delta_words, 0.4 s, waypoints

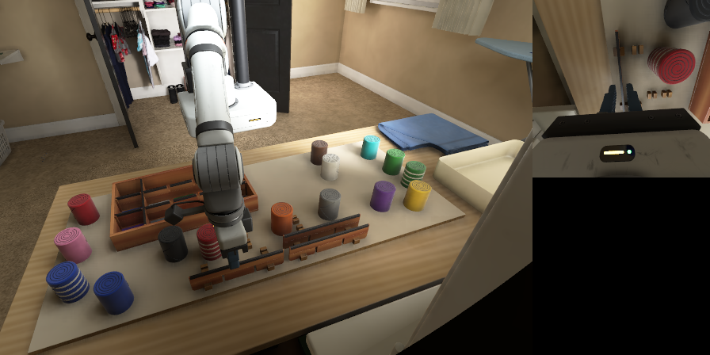R -81 478 373, 0 100 0, -33 0 94, 18. Base. Camera 559, -1 59 80, 100 2 0

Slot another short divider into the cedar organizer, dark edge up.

R down 32 away 1
